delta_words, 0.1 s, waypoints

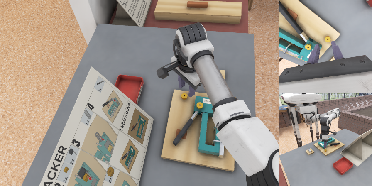R 73 657 445, -1 100 0, -58 -1 82, 36. Base. Camera 741, -11 83 55, 99 13 0

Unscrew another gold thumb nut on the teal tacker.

R right 6 near 8 cw 51 B500500500
